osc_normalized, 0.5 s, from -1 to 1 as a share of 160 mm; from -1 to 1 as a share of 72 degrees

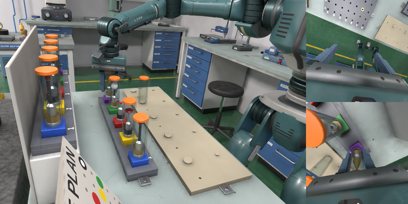R 542 -381 920, 0 0 -100, 86 -51 0, 34. L 369 252 1160, 0 0 -100, 0 -100 0, 110. Base. Camera 794 304 1213, -49 -76 -42, -86 51 8

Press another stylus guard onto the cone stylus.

[0.001, 0.000, -0.081, 0.000, 0.000, 0.000, 0.46, 0.000, 0.000, 0.000, 0.000, 0.000, 0.000, -1.00, 0.000, 0.000, 0.000]
